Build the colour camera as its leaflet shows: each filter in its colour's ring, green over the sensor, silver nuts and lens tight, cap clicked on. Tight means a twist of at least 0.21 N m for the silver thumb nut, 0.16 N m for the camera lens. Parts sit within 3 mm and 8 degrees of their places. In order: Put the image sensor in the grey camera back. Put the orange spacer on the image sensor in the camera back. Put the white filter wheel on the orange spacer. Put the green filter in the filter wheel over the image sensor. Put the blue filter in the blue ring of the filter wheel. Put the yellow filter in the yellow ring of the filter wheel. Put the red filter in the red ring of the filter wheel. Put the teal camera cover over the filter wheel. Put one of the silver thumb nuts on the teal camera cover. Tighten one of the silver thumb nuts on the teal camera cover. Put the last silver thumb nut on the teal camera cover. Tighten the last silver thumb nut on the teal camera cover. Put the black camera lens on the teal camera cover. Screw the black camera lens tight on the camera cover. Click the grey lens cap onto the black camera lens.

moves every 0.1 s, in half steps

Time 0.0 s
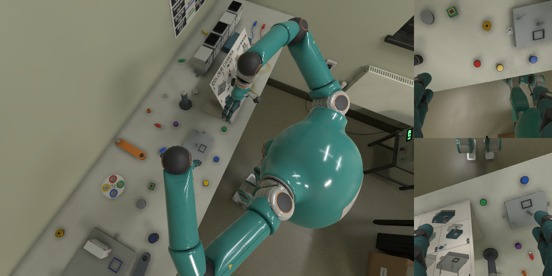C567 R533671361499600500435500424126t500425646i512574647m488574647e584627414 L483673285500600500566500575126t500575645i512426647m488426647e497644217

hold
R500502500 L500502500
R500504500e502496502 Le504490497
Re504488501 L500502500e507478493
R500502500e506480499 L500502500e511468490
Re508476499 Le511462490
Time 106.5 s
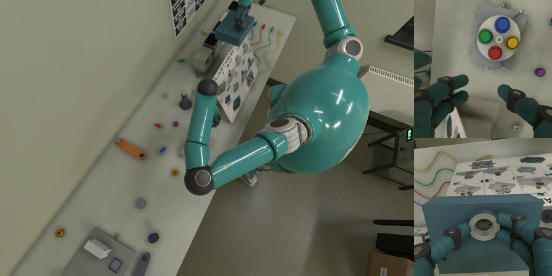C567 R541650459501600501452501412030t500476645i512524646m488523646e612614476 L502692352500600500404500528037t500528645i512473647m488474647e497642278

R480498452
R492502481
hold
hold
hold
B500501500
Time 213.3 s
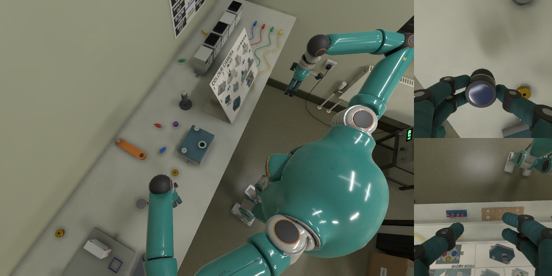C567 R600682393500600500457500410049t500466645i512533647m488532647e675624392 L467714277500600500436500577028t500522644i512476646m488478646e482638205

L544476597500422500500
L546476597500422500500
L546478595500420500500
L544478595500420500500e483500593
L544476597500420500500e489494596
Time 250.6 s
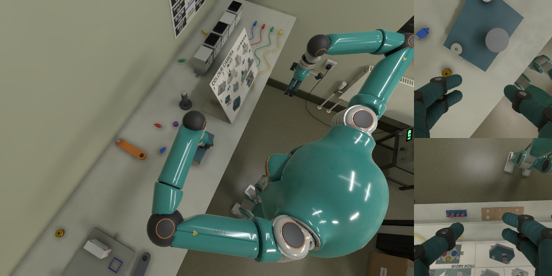C567 R600682393500600500457500410049t500466645i512533647m488532647e675624392 L491688316500600500600500507058t500538645i512463647m488463647e476636247

L472442415i500492500m500492500
L478456436
L488472463
hold
L500498498
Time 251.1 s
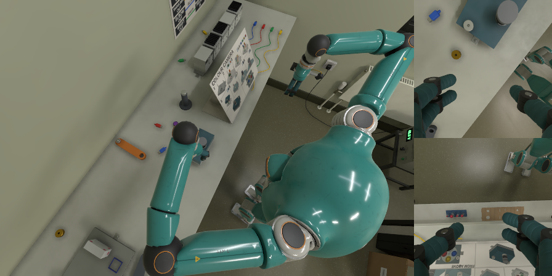C567 R600682393500600500457500410049t500466645i512533647m488532647e675624392 L487679304501600500600499507069t500544645i512458647m488458647e477631232

hold
hold
hold
hold
hold
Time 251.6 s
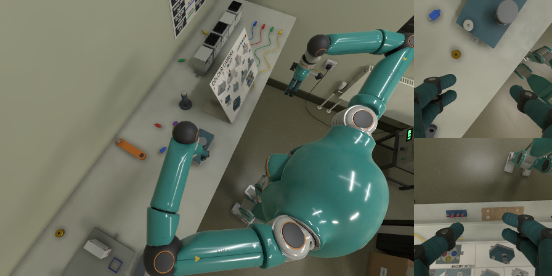C567 R600682393500600500457500410049t500466645i512533647m488532647e675624392 L487679304501600500600500507069t500544645i512458647m488458647e477631232

hold
hold
hold
hold
hold
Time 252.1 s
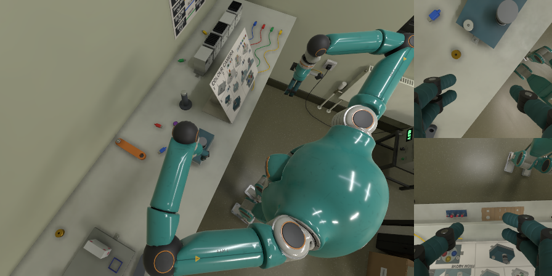C567 R600682393500600500457500410049t500466645i512533647m488532647e675624392 L487679304501600500600500507069t500544645i512458647m488458647e477631232

done
